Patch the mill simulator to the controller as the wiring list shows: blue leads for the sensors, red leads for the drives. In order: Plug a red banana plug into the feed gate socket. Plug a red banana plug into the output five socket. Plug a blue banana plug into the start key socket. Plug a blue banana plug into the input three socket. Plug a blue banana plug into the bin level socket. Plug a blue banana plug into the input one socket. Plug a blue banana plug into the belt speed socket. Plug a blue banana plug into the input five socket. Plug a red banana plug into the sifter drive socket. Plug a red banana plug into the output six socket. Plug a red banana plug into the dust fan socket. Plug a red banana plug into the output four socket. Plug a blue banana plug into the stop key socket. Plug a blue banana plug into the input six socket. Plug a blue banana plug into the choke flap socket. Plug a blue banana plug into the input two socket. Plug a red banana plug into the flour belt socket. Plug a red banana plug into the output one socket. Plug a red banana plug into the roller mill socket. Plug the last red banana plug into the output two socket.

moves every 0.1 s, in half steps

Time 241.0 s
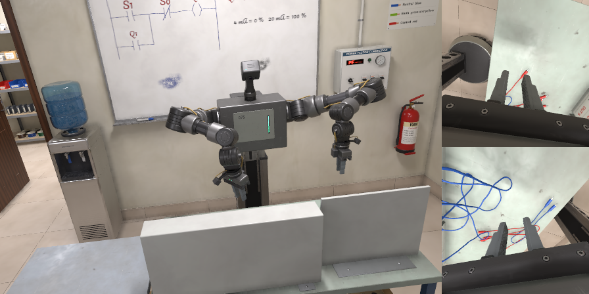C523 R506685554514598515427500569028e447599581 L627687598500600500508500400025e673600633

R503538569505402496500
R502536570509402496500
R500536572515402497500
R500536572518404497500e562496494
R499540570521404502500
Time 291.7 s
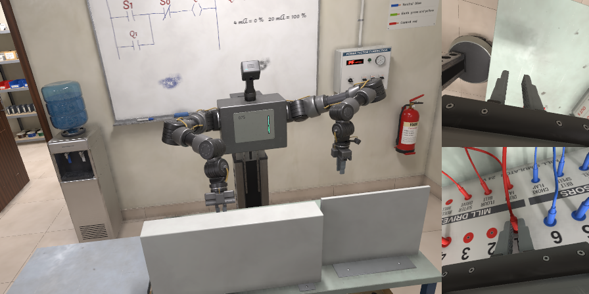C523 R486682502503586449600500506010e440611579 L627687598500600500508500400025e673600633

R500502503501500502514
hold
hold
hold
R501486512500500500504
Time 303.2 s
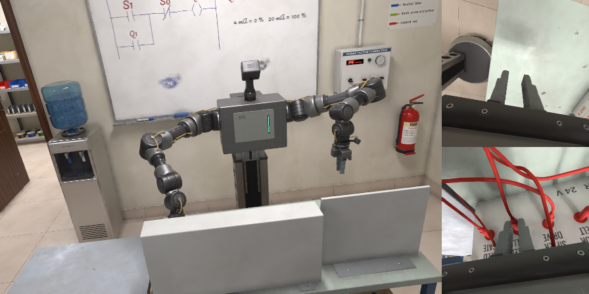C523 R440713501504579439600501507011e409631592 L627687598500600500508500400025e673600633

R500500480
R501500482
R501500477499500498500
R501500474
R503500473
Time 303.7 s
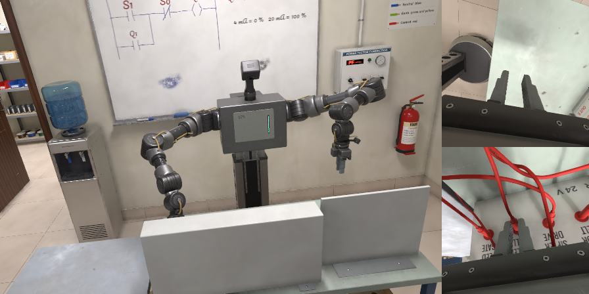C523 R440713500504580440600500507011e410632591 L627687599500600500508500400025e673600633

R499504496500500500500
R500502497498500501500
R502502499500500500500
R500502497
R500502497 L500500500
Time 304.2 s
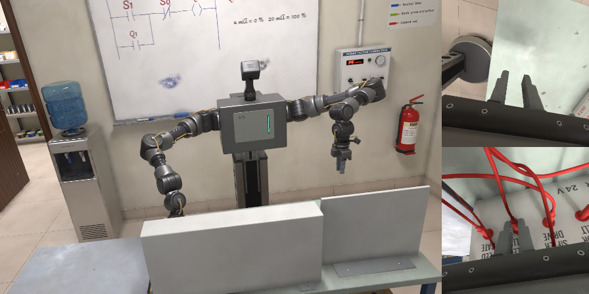C523 R440713500504579439600500507011e410632591 L627687598500600500508500400025e673600633

hold
R500500497500500500500
R501500494
R500500490
R501500487
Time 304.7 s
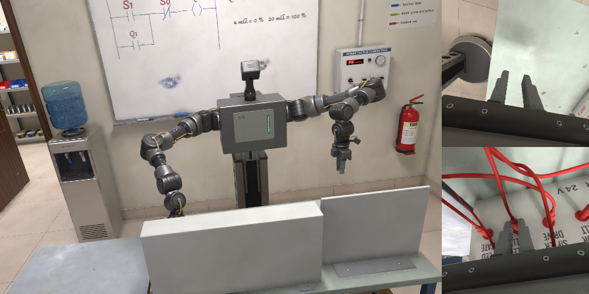C523 R440713500504579439600500507011e410632591 L627687598500600500508500400025e673600633

R501500482
R501500477
R504500475
R503500473
R503500470
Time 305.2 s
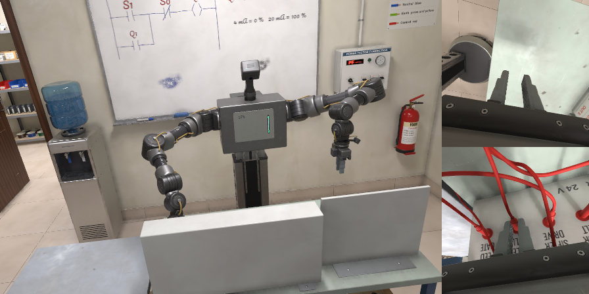C523 R440713499504580440600501507011e411632590 L627687599500600500508500400025e673600633

hold
hold
hold
hold
R501500484
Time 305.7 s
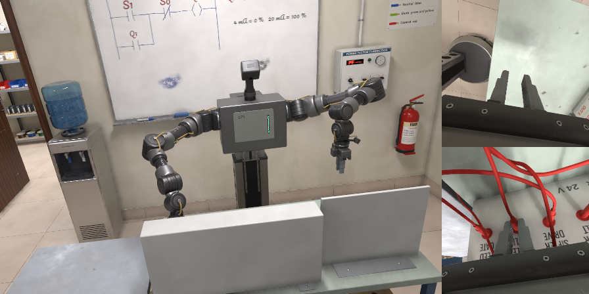C523 R440713499504580440600501507011e412632590 L627687599500600500508500400025e673600633

R500500497
R502500499496500498500
hold
R500500497
L500500500
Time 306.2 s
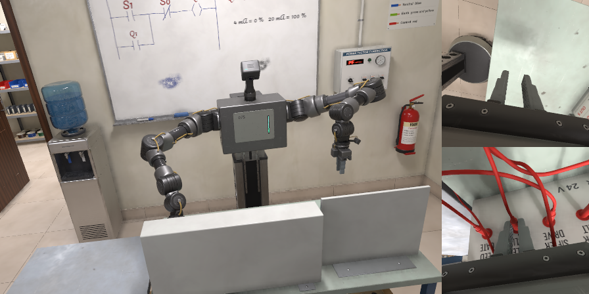C523 R440713499504579439600500507011e410633591 L627687598500600500508500400025e673600633

R500498497500500500500
R500498497500500500513
L499500498
hold
R500500500
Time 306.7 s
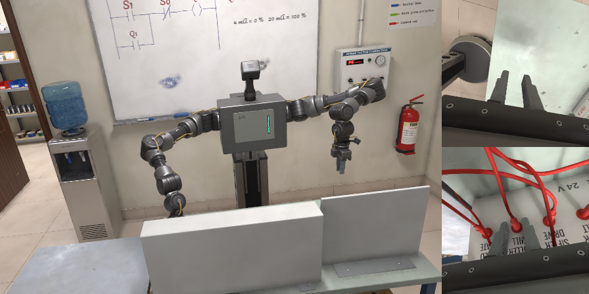C523 R440713499504578438600500507024e410633591 L627687598500600500508500400025e673600633

R498490511500500500504
R497468530 L501500502
R493438552503500500500e460454534
R492414570504500499500e453436544
R492396580507500500500e452434550
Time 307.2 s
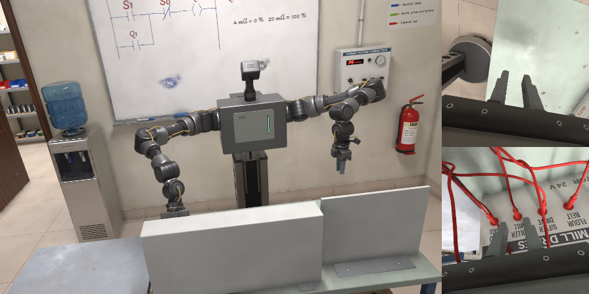C523 R439701509504579439600500507028e403625597 L627687598500600500508500400025e673600633

R493388582508500501500e458436551
R503390579511494502500e469438545
R520392582511486502500e475440543
R550416582513470501500e487454529
R585450579512452503500e499466513
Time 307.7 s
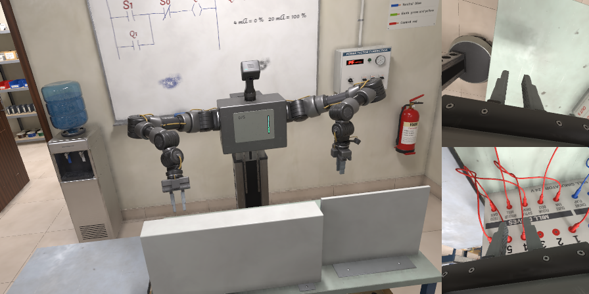C523 R445676529511583446598500520028e395611609 L627687598500600500508500400025e673600633

R609496571512438503500e513486491
R622534565511428505500e518504477
R618564560508426504500e521524467
R612580559507422502500e523534464
R606588561503420500500e525542462
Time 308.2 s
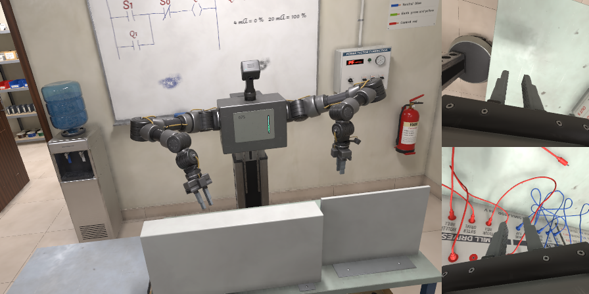C523 R472687544534587466570501572028e399613604 L627687598500600500508500400025e673600633

R599594564502420499500e531544460
R594598565502422499500
R589602564502424499500
R582602562500430497500
R574602560499436498500
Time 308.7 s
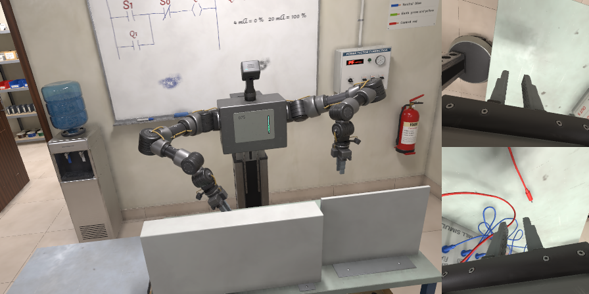C523 R494711559548587493514500599028e409625593 L627687598500600500508500400025e673600633

R559594554500450500500e555550457
R542578541500468500500e545542470
R524552527500486500500
R509526513
R502506503
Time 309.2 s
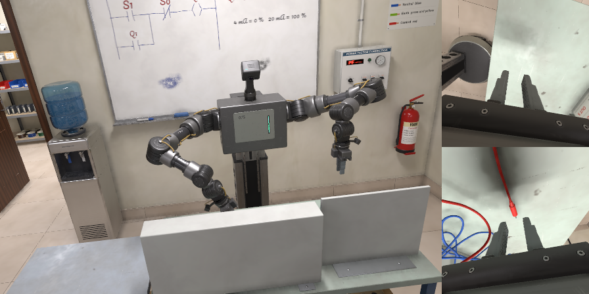C523 R502725566548587503494500600028e418634586 L627687598500600500508500400025e673600633

R500500500500498500500
hold
R502500499500500500500
R500500500500502500497
R503508500
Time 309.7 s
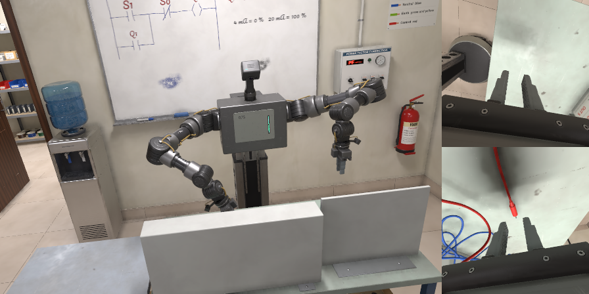C523 R502725566548587503494500600027e418634586 L627687598500600500508500400025e673600633

R506516501
R508530501
R509538499
R507540500
R504532499
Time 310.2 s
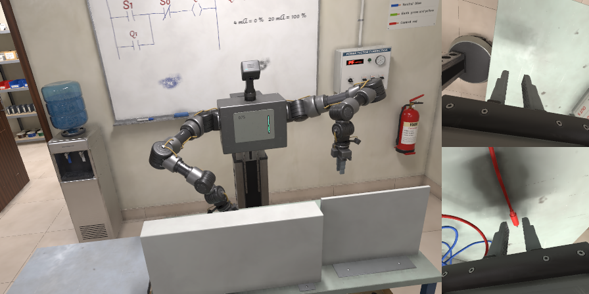C523 R504733566548587503494500600025e420640585 L627687598500600500508500400025e673600633

R503522500
R500512500
R500506500
hold
hold
R500500500500500500475
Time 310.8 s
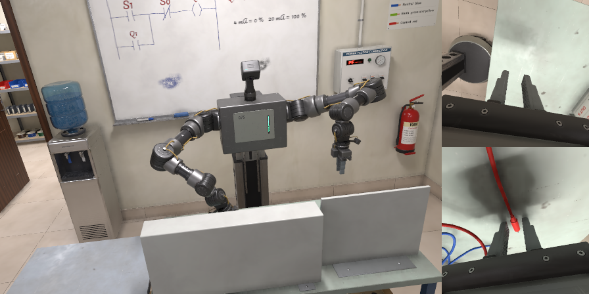C523 R504736566548587503494500600025e421642585 L627687598500600500508500400025e673600633

hold
hold
hold
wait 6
R500498503
hold
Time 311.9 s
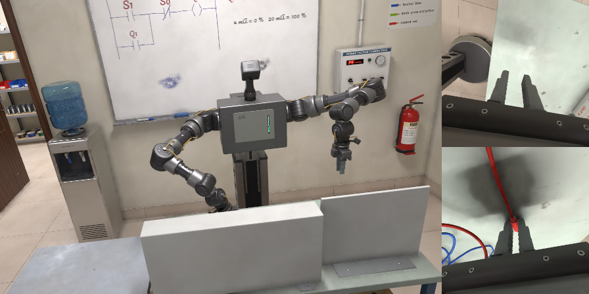C523 R504736566548587503494500600011e421642585 L627687598500600500508500400025e673600633

R498498501
hold
hold
hold
R499464498500504500500e493472500
R498426497501510502500e485450503
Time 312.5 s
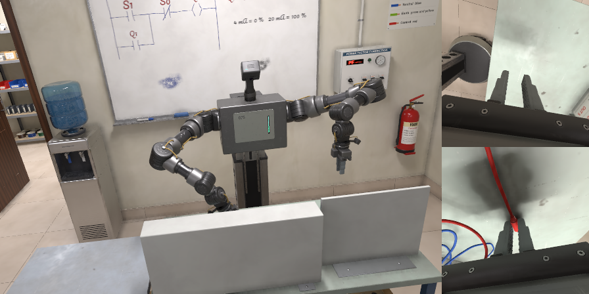C523 R504732566549587502496500600011e421641585 L627687598500600500508500400025e673600633

R495390489500528503500e476426508
R491376481500546503500
R483374463500564503500
R474378447501572502500
R460394425501578502500e495424514
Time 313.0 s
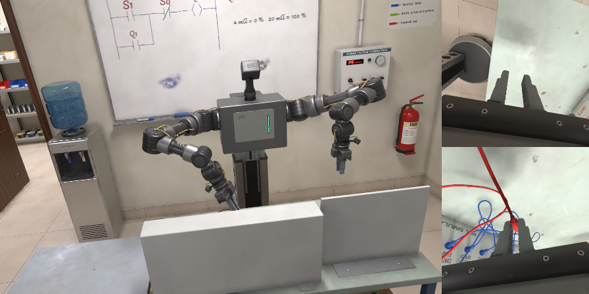C523 R499702558543588481541500591011e414623589 L627687598500600500508500400025e673600633

R447410407501580502500
R438426392500584500500
R433436388499584498500
R431442385496582498500
R429442386496578498500e536462488
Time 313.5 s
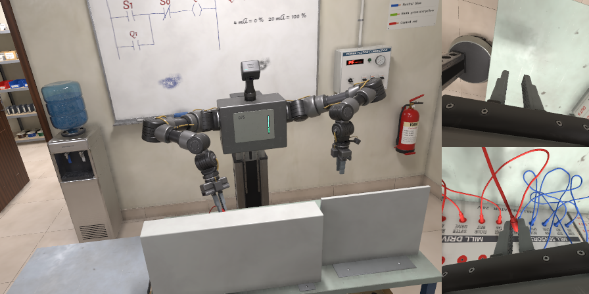C523 R484685532521588457590499544011e416610590 L627687598500600500508500400025e673600633

R430454390496572501500
R435468397496562501500
R455496414496544501500
R479516431498524501500 L500500500
R493520460
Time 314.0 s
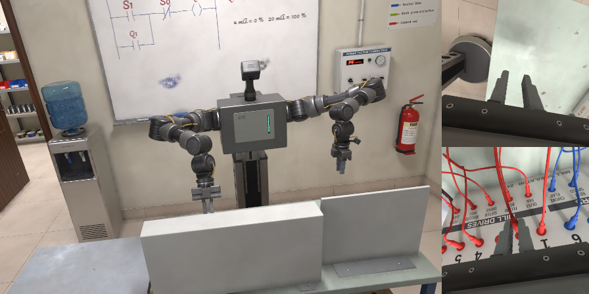C523 R473681510503587451600500506011e426608585 L627687598500600500508500400025e673600633

L500500500
R500502500
hold
R501502502
R502502499
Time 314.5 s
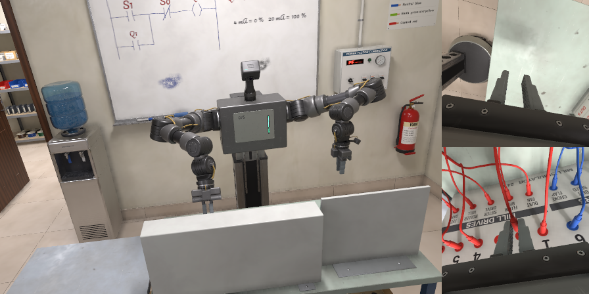C523 R473682510503587450600500507011e427609584 L627687598500600500508500400025e673600633

hold
hold
R498498501
hold
hold
